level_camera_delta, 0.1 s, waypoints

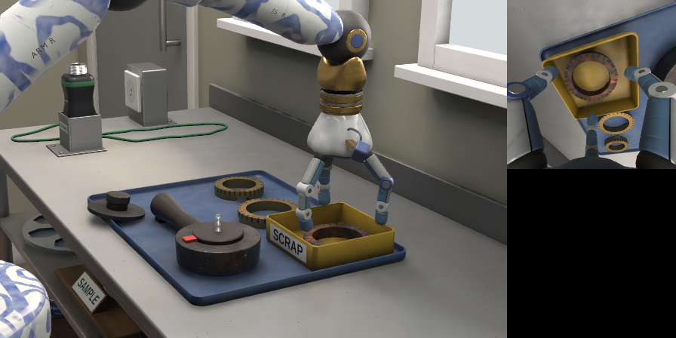R 126 417 1149, 1 100 1, -95 1 31, 108, tips 0 -63 146, 54 31 147, -53 32 147. Camera 481, 0 30 96, 100 -1 0

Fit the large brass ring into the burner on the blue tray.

R494488508500498500503t500499500i502501500m499500500
